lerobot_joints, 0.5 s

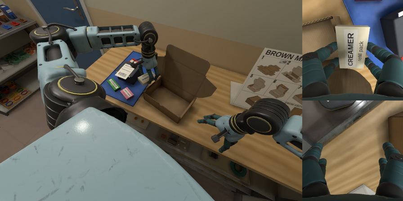R joints 88 30 -97 115 84 -76 9, 384 -21 959, 3 13 -99, 23 96 13, 112, tips 18 -66 131, 19 66 131, -19 66 131, -19 -66 131. L joints 58 86 -62 116 -94 87 113, 395 385 977, 0 0 -100, 12 99 0, 49, tips 19 32 131, 19 -34 131, -19 -34 131, -19 31 131. Torso joints 741. Base. Head 47 57. Camera 100 53 1428, 37 39 -84, 73 -69 0
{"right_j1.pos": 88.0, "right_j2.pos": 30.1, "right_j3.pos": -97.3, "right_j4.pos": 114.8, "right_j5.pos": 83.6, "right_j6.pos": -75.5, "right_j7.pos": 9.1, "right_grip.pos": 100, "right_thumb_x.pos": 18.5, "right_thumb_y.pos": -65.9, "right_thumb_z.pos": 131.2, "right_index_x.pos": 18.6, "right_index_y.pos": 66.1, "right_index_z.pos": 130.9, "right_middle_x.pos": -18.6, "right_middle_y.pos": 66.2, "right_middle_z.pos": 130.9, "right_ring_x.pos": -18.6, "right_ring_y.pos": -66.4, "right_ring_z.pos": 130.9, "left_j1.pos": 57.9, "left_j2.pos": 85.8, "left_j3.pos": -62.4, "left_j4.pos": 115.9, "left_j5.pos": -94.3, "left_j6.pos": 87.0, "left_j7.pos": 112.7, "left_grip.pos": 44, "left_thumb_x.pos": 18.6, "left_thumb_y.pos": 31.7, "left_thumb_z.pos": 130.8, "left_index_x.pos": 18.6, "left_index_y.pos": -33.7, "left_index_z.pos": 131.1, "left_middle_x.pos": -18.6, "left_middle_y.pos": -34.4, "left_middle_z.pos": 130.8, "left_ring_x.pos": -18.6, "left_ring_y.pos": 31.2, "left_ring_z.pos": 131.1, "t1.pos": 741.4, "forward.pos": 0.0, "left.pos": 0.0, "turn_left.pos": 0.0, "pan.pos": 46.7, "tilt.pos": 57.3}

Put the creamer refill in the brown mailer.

{"right_j1.pos": 88.1, "right_j2.pos": 30.0, "right_j3.pos": -97.2, "right_j4.pos": 115.0, "right_j5.pos": 83.7, "right_j6.pos": -75.7, "right_j7.pos": 9.4, "right_grip.pos": 100, "right_thumb_x.pos": 18.5, "right_thumb_y.pos": -65.8, "right_thumb_z.pos": 131.3, "right_index_x.pos": 18.6, "right_index_y.pos": 66.0, "right_index_z.pos": 131.0, "right_middle_x.pos": -18.6, "right_middle_y.pos": 66.1, "right_middle_z.pos": 131.0, "right_ring_x.pos": -18.6, "right_ring_y.pos": -66.3, "right_ring_z.pos": 130.9, "left_j1.pos": 62.4, "left_j2.pos": 66.6, "left_j3.pos": -66.6, "left_j4.pos": 114.1, "left_j5.pos": -100.6, "left_j6.pos": 92.0, "left_j7.pos": 129.0, "left_grip.pos": 31, "left_thumb_x.pos": 18.7, "left_thumb_y.pos": 23.9, "left_thumb_z.pos": 129.7, "left_index_x.pos": 18.6, "left_index_y.pos": -19.8, "left_index_z.pos": 129.0, "left_middle_x.pos": -18.6, "left_middle_y.pos": -21.4, "left_middle_z.pos": 128.7, "left_ring_x.pos": -18.6, "left_ring_y.pos": 20.2, "left_ring_z.pos": 129.2, "t1.pos": 740.3, "forward.pos": 0.0, "left.pos": 0.3, "turn_left.pos": 0.0, "pan.pos": 46.6, "tilt.pos": 57.3}
